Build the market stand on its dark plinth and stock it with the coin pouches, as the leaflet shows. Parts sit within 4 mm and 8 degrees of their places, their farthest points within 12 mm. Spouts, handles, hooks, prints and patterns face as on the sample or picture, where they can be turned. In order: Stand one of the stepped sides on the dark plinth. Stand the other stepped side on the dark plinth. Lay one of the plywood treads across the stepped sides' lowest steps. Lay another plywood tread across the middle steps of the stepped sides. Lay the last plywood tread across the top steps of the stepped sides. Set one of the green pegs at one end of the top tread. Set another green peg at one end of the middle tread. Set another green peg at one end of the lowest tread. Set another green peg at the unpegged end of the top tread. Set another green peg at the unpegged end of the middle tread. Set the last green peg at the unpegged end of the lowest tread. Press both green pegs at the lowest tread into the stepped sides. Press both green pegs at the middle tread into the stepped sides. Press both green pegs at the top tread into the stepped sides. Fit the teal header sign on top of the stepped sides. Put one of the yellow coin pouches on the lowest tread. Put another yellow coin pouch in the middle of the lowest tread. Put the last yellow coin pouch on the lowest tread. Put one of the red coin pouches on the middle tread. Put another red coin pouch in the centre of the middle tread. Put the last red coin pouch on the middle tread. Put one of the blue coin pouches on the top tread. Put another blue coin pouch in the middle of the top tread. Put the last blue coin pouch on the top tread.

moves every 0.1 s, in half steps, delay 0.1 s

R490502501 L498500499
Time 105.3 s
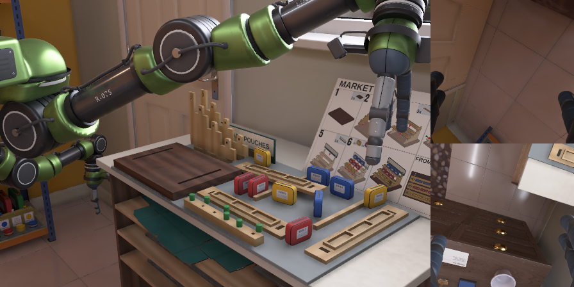C519 R559554401500600500548500588126t500425646i512574647m488574647e491528446 L394700673523588542457548423126t500575645i512426647m488426647e346638587

R490500501e503506507 L498498499
R489494502e504496505 L498492499
R489484502e504486505 L498482499e505478503
R489474502e504478505 L498472499e505468503
R490464501e505472503 L497462498e505456503
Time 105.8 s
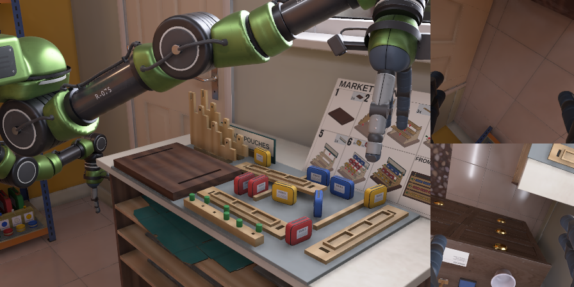C519 R559552401500600500548500588126t500425646i512574647m488574647e491527446 L394699673523588542457548423126t500575645i512426647m488426647e346637588

R492456502e507462504 L497452498e505446503
R492446502e508460503 L497442498e505438503
R492436502e511460502 L498434499e507434504
R490428501e511460502 L498426499e507432504
R490430501e508454503 L498428499e507432504
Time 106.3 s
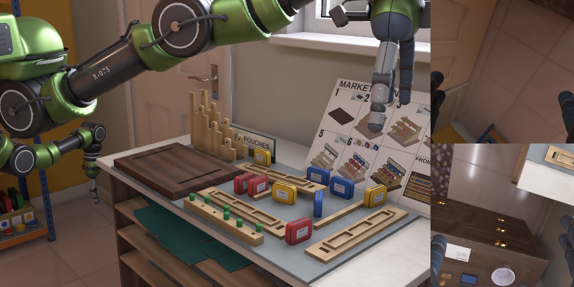C519 R559540401500600500548500588126t500425646i512574647m488574647e491516446 L394687673523588542457548423126t500575645i512426647m488426647e346625587

R490432501e507448504 L498430499e507432504
R490438501e505446503 L497436498e507432504
R490436501e504444505 L497434498e507432504
R490438501e504444505 L498436499e506432506
R492438502e504442505 L498436499e506430506
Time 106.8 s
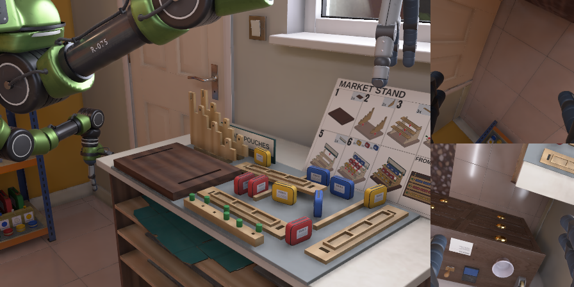C519 R559527401500600499548500588126t500425646i512574647m488574647e492505446 L394674673523588542457548423126t500575645i512426647m488426647e346613587

R492438502e504444505 L498436499e506430506
R491438503e504444505 L498436499e506432506
R489438502e504444505 L496434499e506432506
R490438501e504442505 L496434499e506432506
R490438501e504442505 L496434499e506432506
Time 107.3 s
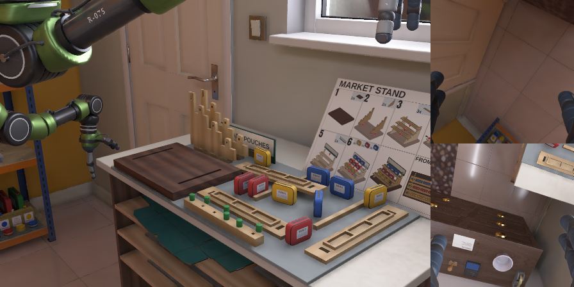C519 R559516401500600500548500588126t500425646i512574647m488574647e492495446 L394662673523588542457548423126t500575645i512426647m488426647e346603587

R490438501e504442505 L498436499e507430504
R490438501e504444505 L498436499e507430504
R490438501e504444505 L498436499e508430506
R489438502e504444505 L498436499e507430504
R489440502e504444505 L497438498e507430504
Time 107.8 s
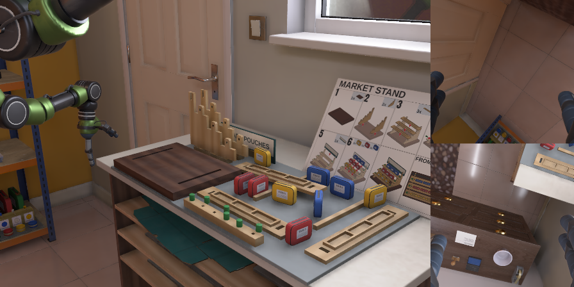C519 R559502401500600499548500588126t500425646i512574647m488574647e492480446 L394648673523588542457548423126t500575645i512426647m488426647e346588587

R489438502e504442505 L497436498e507430504
R489438502e504442505 L497436498e507430504
R490438501e504442505 L497436498e507430507
R490440501e504444505 L498438499e507430507
R490440501e504444505 L498438499e507430507
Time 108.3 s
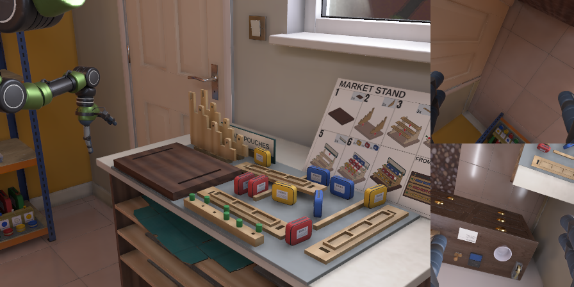C519 R559491401500600500548500588126t500425646i512574647m488574647e492470446 L394637673523588542457548423126t500575645i512426647m488426647e346578587

R489440502e504444505 L498436499e507430507
R487438501e504444505 L497436498e507430507
R487442501e504442505 L497438498e507430507
R487448501e501436506 L496444499e507430507
R489456502e498436506 L496454499e507436507
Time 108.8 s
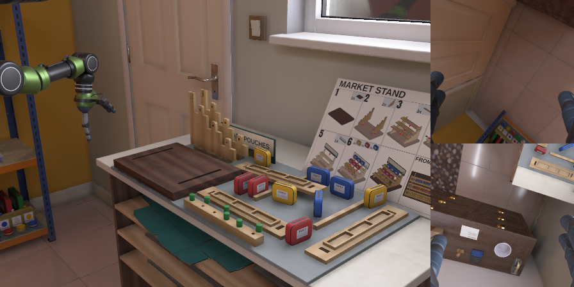C519 R559478401500600500548500588126t500425646i512574647m488574647e492454446 L394624673523588542457548423126t500575645i512426647m488426647e346563587

R489466502e500452507 L496464499e507448507
R487476501e503472507 L497476498e508464506
hold
R487496501 L498492499
hold
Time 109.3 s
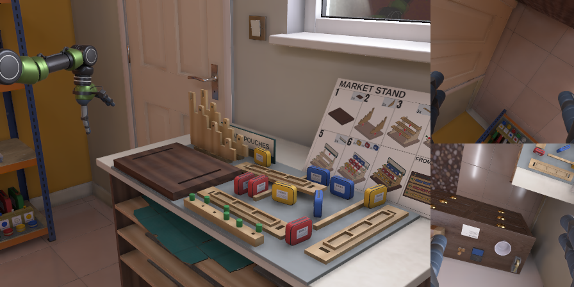C519 R559473401500600500548500588126t500425646i512574647m488574647e491446446 L394620673523588542457548423126t500575645i512426647m488426647e346557587

hold
hold
hold
R507512507498488496500t500504500i500496500m500496500e528560504 L493496496501494498500
R528528519497474493500t500512500i500488500m500488500 L490492493502486497500
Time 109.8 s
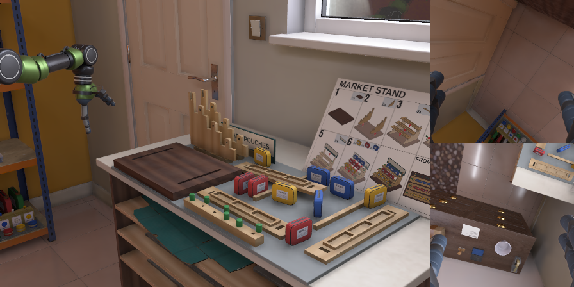C519 R560473401500600500548500588126t500425646i512574647m488574647e491447446 L394619673523588542457548423126t500575645i512426647m488426647e346557587

R549556549503456495500 L488488490506474494500
R559580582511444498500t500511499i500489499m500489499 L486484488508462491500
R559592611516436501500t500511499i500490499m500490499 L480478487508450488500
R554596629518432502500t500511500i500489500m500489500 L474476485505442484500
R543598641518430502500t500512500i500488500m500488500 L469472485503436481500
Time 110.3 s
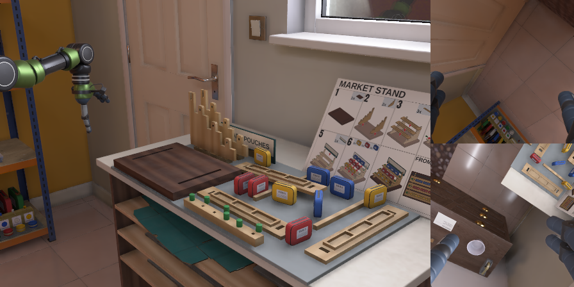C519 R572487416500600506514494599094t500444645i512555646m488555646e501474451 L391616671516585551482553417126t500575645i512426647m488426647e342562582

R535600650518428502500t500513500i500487500m500487500 L471470483502432479500
R526600654519430500500t500512500i500488500m500488500 L471470483500430478500
R519600656518430502500t500512500i500488500m500488500 L472470484497430479500
R511598658518432502500t500512500i500488500m500488500 L472470484494428477500
R501596661518432502500t500512500i500488500m500488500 L472470484491428477500
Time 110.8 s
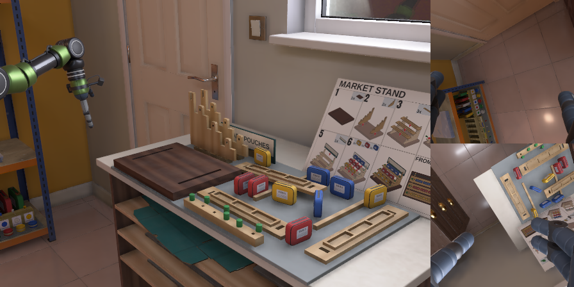C519 R579507447493598516467482593059t500462645i512537647m488537647e505497464 L386610669502584555528552419126t500575645i512426647m488426647e338567576

R492594665518434502500t500512500i500488500m500488500 L471468486491428477500
R482592665518436502500t500512500i500488500m500488500 L469470485488428478500
R473590664516438501500t500511500i500488500m500488500 L469470485488428478500
R465588662517440499500t500508498i500494499m500494499 L471470486487428477500
R459586660517440499500t500503500i500498500m500498500 L471470486484430477500
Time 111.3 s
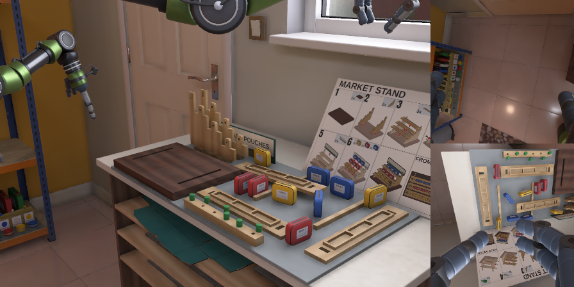C519 R577526479483596522431473567026t500478645i512521647m488521647e502516478 L380605666490588546571539441126t500575645i512426647m488426647e335569574

R455586659517442497500t500506498i500495499m500495499 L470470487482430476500
R452584660518442495500t500514495i500488497m500488497 L471470486480430475500
R446582658516444494500t500502500i500498500m500498500 L470470487480430475500
R440580657517446492500t500507498i500494498m500494498 L470470487480432475500
R434578655517448492500t500492504i500505502m500505502 L470470487482432473500
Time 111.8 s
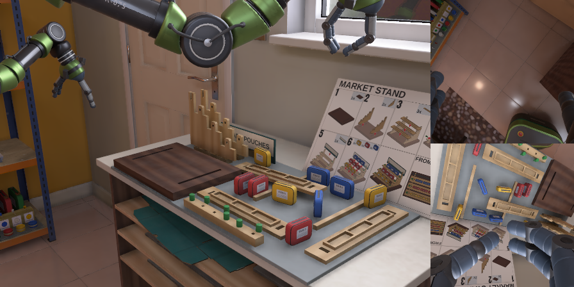C519 R568542511477594524411470533012t500486643i512515645m488515645e493533491 L375599663487595529595520477126t500575645i512426647m488426647e333569575

R429576652520448492500t500494502 L468468486480432472500
R423574650520450492500 L469468485478434471500
R417572649520452492500 L469468485478434471500
R412572648520454492500 L469468485479436470500
R407570645520456492500 L468468486479436470500
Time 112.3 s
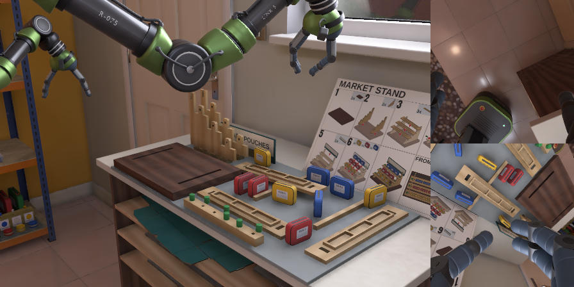C519 R554557541473593527404473497021t500480645i512518647m488518647e481547502 L370593660496599511598501521126t500575645i512426647m488426647e329570574

R404568643520458492500 L468468486479438467500
R399566639520460492500 L468468486479440467500
R394566639523460491500 L471468486480444465500
R389566635523462491500 L474472488482452466500
R388564634524464492500 L476476489482460469500
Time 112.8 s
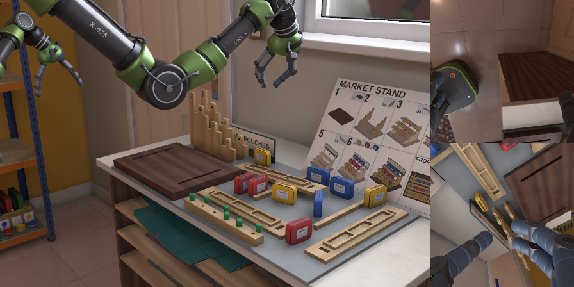C519 R535571569471590532407481467021t500480645i512519647m488519647e467558508 L365587658517599499580486558126t500575645i512426647m488426647e324572571

R386564633523468494500 L482482491485470476500
R387564632523470494500 L486488493489480481500
R387566632525472495500 L491492496493488488500
R388570630525474495500
R390574627524478497500
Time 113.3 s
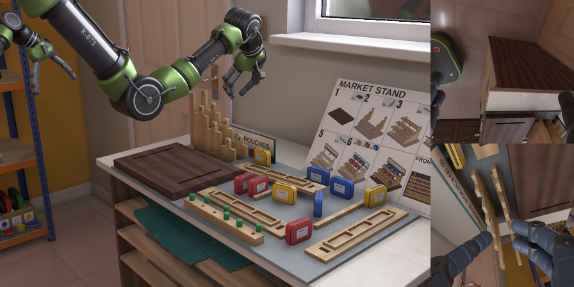C519 R514584596467586539416492446021t500480645i512519647m488519647e453564513 L363584657530595495569482570126t500575645i512426647m488426647e321573570

R397574617523480498500
R411566588517484499500
R432552556513490499500
R455534528508494498500
hold
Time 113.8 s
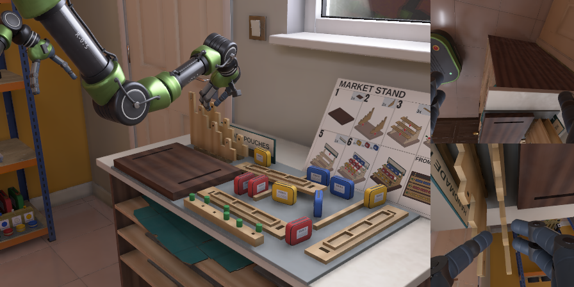C519 R498596613464582544422499438021t500480645i512519647m488519647e446567515 L363584657530595495569482570126t500575645i512426647m488426647e321573570

hold
hold
hold
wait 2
R495498497 L494500498
R495496497
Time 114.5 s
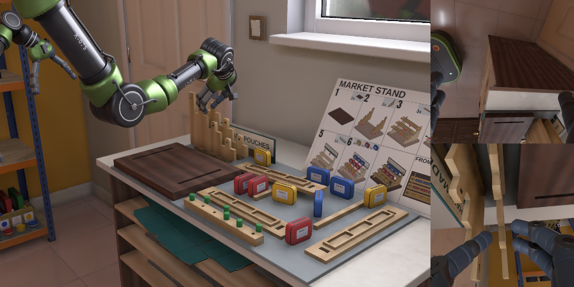C519 R497597614464582545422500437021t500480645i512519647m488519647e445568514 L363584657530595495569482570126t500575645i512426647m488426647e321573570

hold
hold
hold
R492520509
R485540519
R479556529
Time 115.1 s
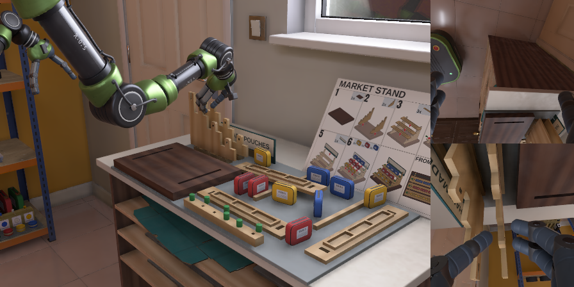C519 R496598614464582545422500437021t500480645i512519647m488519647e444568514 L363584656530595495569482570126t500575645i512426647m488426647e321573570

R473556530
R478540522
R486522510501502498500
L497500498
hold
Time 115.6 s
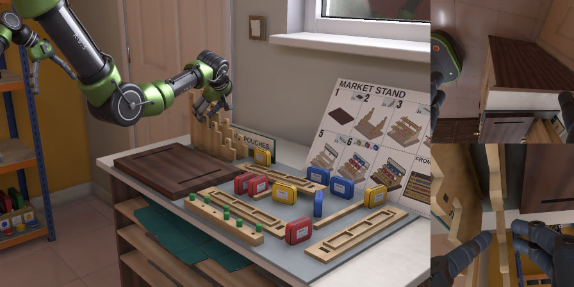C519 R493607619464582545422500437021t500480645i512519647m488519647e443568515 L363584657530595495569482570126t500575645i512426647m488426647e321573570

hold
hold
R496500499t500503500i500496500m500496500
Rt500504500i500495500m500495500
R496500499i500495500m500495500
Rt500504500i500495500m500495500
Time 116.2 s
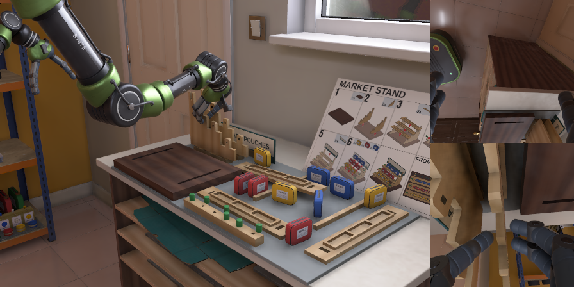C519 R493607619464582545422501438017t500482645i512516647m488516647e443568515 L363584656530595495569482570126t500575645i512426647m488426647e321573570

Rt500504500i500495500m500495500
Rt500504500i500495500m500495500
Rt500504500i500495500m500495500
Rt500499500i500497500m500494500
Rt500510495i500492496m500492496
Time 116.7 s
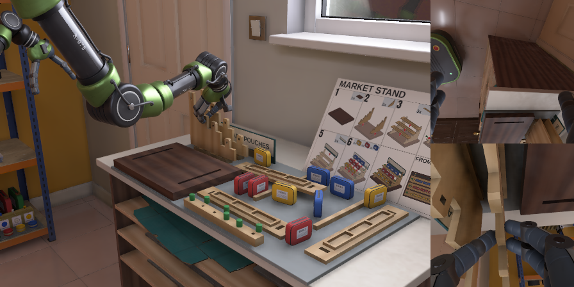C519 R493607619464582545422501438006t500487646i512510647m488510647e443568515 L363584656530595495569482570126t500575645i512426647m488426647e321573570

R498496499t500521489i500484492m500484492
R498480499498498499500t500530483i500478488m500479488
R498456499t500528484i500479489
R492438497500508500500
R481430492501524503500m500479488
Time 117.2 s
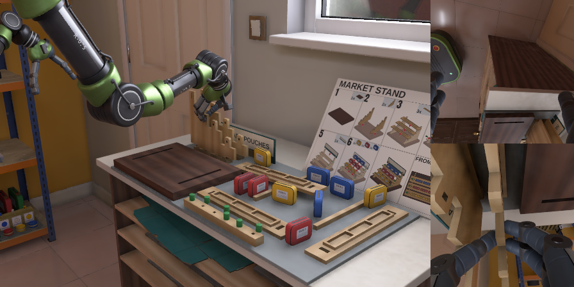C519 R493604619464582545422500437002t500489644i512508646m488508646e443568516 L363584657530595495569482570126t500575645i512426647m488426647e321573570

R456434483500552507500
R432442477500578512500
R412452471500598514500
R403464469503612514500
R397478468506622513500
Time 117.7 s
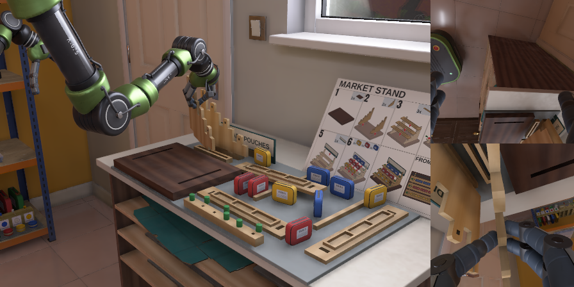C519 R483593616480581556403494475002t500489644i512509646m488509646e430574509 L363584656530595495569482570126t500575645i512426647m488426647e321573570

R394490468507630512500t500525486i500478488m500478488
R391506469508632510500
R394518471509626508500
R416534476507604507500
R440538482504576505500
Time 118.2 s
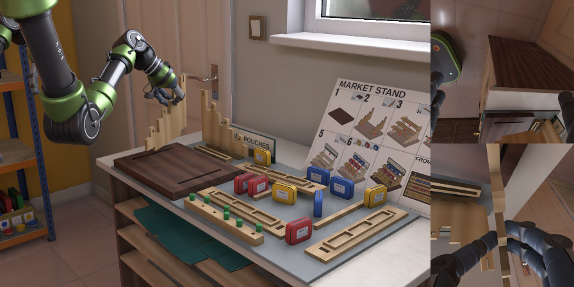C519 R466592611520578559414486548002t500489644i512509646m488509646e419577507 L363584656530595495569482570126t500575645i512426647m488426647e321573570

R464532489502546504500
hold
R491508496500508500500
hold
hold
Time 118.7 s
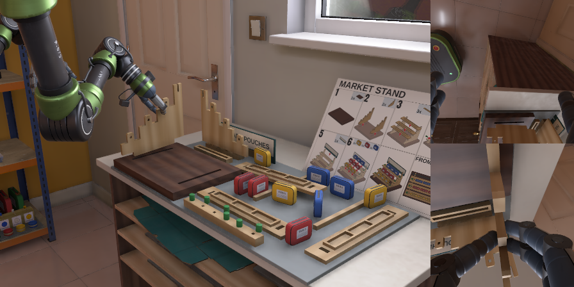C519 R459598608537577551435482574002t500489644i512509646m488509646e416576510 L363584657530595495569482570126t500575645i512426647m488426647e321573570

R496498499
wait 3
R497498501
hold
hold
R496500499
hold
hold
R497504498502498504500
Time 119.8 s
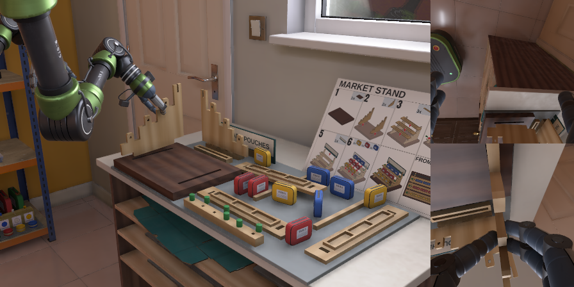C519 R459598609538577551435483574002t500489644i512509646m488509646e416576510 L363584656530595495569482570126t500575645i512426647m488426647e321573570

R499508497503496507500
R499512497
R499512497
R499510497
R499506497
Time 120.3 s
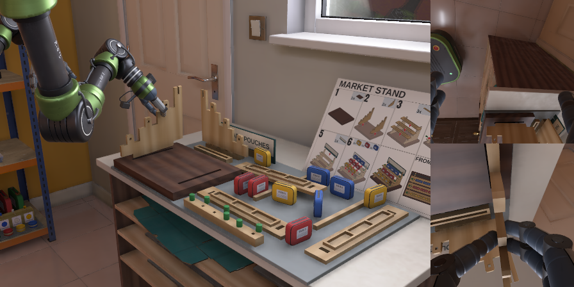C519 R459600608534578552434480573002t500489644i512509646m488509646e416576509 L363584656530595495569482570126t500575645i512426647m488426647e321573570

R499504497498500499500
R497502498497500498500
R494502501493500496500
R491502503493500493500
R486504507489500491500
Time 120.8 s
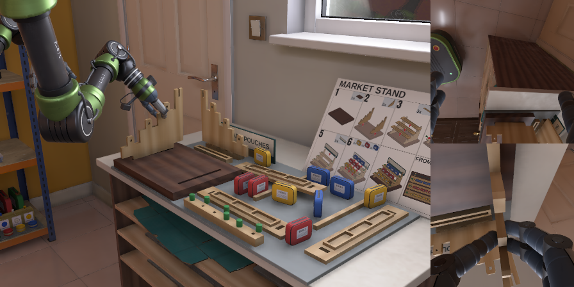C519 R459601608535578551434481573002t500489644i512509646m488509646e416576509 L363584656530595495569482570126t500575645i512426647m488426647e321573570

R482506510488500490500i500477487m500477487
R483506508
hold
hold
hold
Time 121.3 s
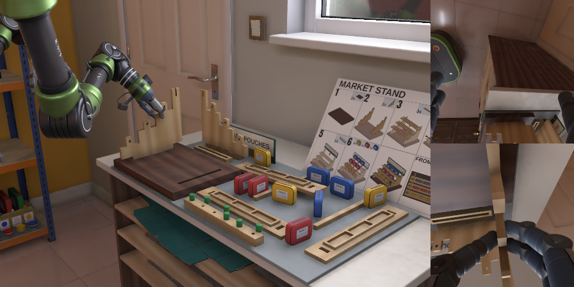C519 R457602610539579547434490574002t500489644i512509646m488509646e415575513 L363584657530595495569482570126t500575645i512426647m488426647e321573570

R497502498
hold
hold
R494506501496500499500
R494510506494500498500
R494518506494500498500t500524487
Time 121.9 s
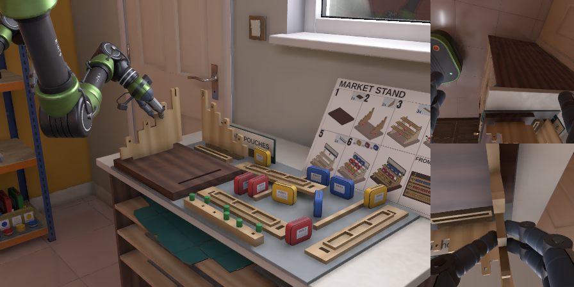C519 R457602611540580545434491574002t500489644i512509646m488509646e415574514 L363584656530595495569482570126t500575645i512426647m488426647e321573570

R497524505494500501500
R499528502
R498528499496500502500
R497524498
hold
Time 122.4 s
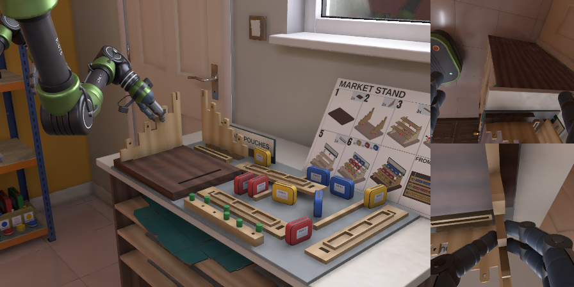C519 R457605612540581544434492574002t500489644i512508646m488509646e415574515 L363584656530595495569482570126t500575645i512426647m488426647e321573570

hold
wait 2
R497506498t500519491i500482491m500482491
R497502498t500506498i500494498m500494498
Rt500499500i500501500m500501500
Rt500498500i500502500m500502500
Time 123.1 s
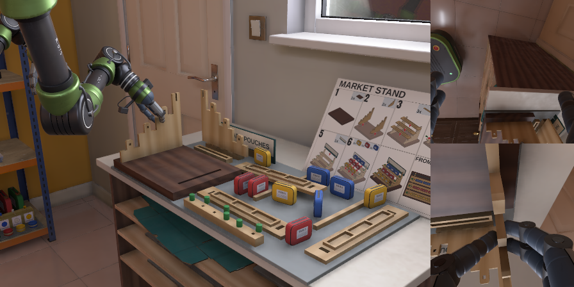C519 R457605612540581543434493574004t500488644i512509646m488509647e415574515 L363584656530595495569482570126t500575645i512426647m488426647e321573570

Rt500497500i500503500m500503500
Rt500496500i500504500m500504500
Rt500492501i500508500m500508500
Rt500494501
Rt500497501
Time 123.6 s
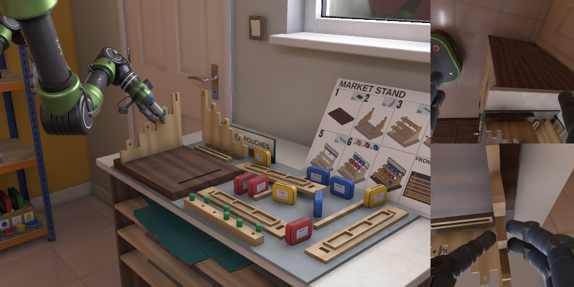C519 R457606612539581543434493574013t500483644i512514646m488514647e415574515 L363584656530595495569482570126t500575645i512426647m488426647e321573570

hold
hold
R498500496
hold
hold
hold
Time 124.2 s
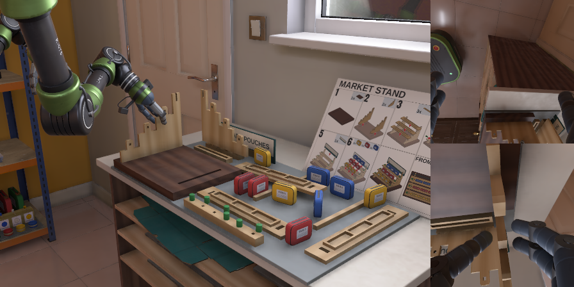C519 R457606611539581543434493574022t500480645i512519646m488519647e415574515 L363584656530595495569482570126t500575645i512426647m488426647e321573570

hold
R484478487500502500500
R475458476500500500500
R482430469500486500500
R506416468496466499500
R558412478493434500500
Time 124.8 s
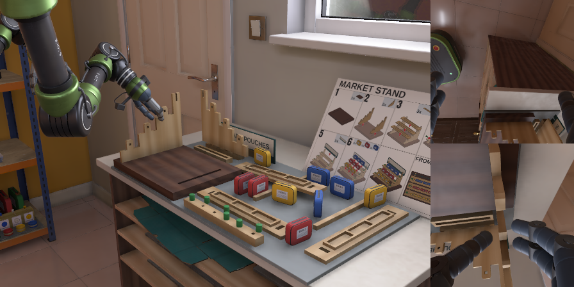C519 R455599608538581544431493572022t500480645i512519646m488519647e415575512 L363584657530595495569482570126t500575645i512426647m488426647e321573570

R605418493489406498500
R644440511486386496500
R664462527487376491500
R669488542488376490500
R668506551488378490500
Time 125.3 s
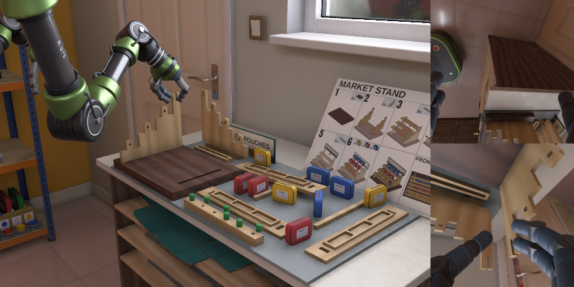C519 R476587609504586551401496515022t500480645i512519646m488519647e427574511 L363584656530595495569482570126t500575645i512426647m488426647e321573570

R658520558489386491500
R641528559491396489500
R605534552494418491500
R565536540496442492500
R530528524498466496500
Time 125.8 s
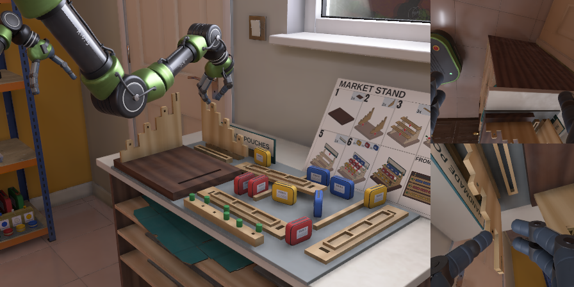C519 R502592619478590538413500450022t500480645i512519646m488519647e446563522 L363584657530595495569482570126t500575645i512426647m488426647e321573570

hold
hold
hold
hold
hold
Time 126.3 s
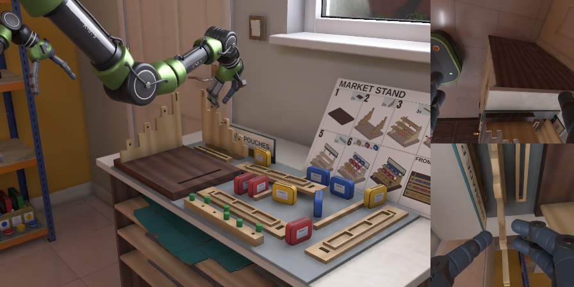C519 R506595622474591533422500438022t500480645i512519646m488519647e451558526 L363584656530595495569482570126t500575645i512426647m488426647e321573570

R493512507
R490526512500498500500
R483542518
R482548520
R481550518
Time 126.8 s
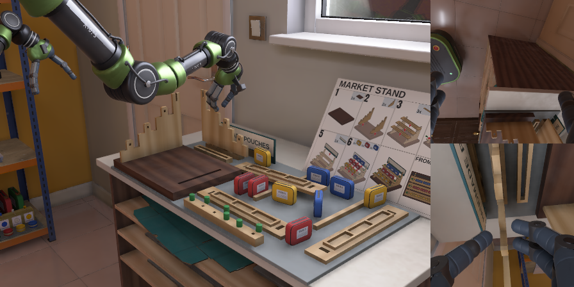C519 R505601625474591533422500437022t500480645i512519646m488519647e451558527 L363584656530595495569482570126t500575645i512426647m488426647e321573570

R483544515
R486532510
hold
hold
hold
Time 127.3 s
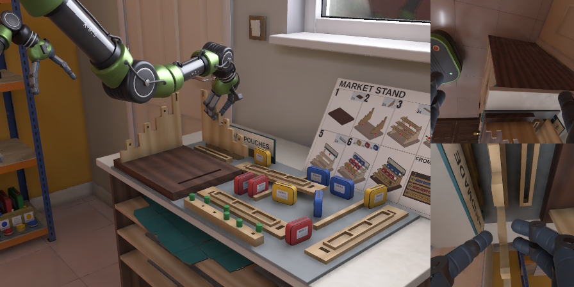C519 R503607627474591533422500437022t500480645i512519646m488519647e450558528 L363584656530595495569482570126t500575645i512426647m488426647e321573570

hold
Rt500504500i500496500m500496500
R497500498t500505500i500495500m500495500
Rm500495500
Rt500505500i500495500m500495500
Rt500505500i500495500m500495500
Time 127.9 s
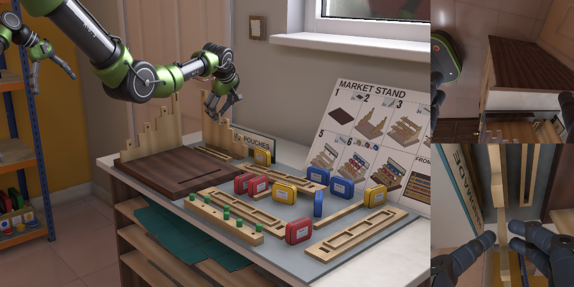C519 R503607627474591533422500437012t500485645i512514647m488514647e450558528 L363584656530595495569482570126t500575645i512426647m488426647e321573570

Rt500505500i500495500m500495500
Rt500505500i500495500m500495500
Rt500505498i500496498m500496498
Rt500516492i500488494m500488494
R496496499t500525484i500480489m500480489
R496478499t500528482i500478488m500477488
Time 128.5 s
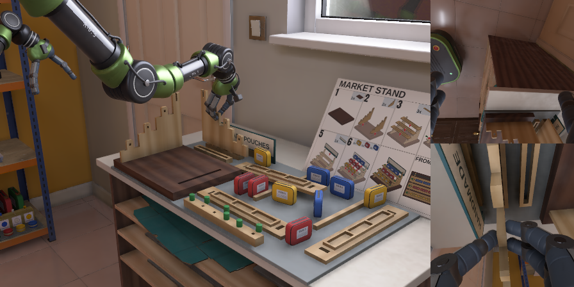C519 R503607627474591533422500437003t500490645i512510646m488510646e450558528 L363584656530595495569482570126t500575645i512426647m488426647e321573570

R496458499i500478489
R496440495500504500500t500526485
R497432483501514503500
R496438447501534506500
R494450407502558508500
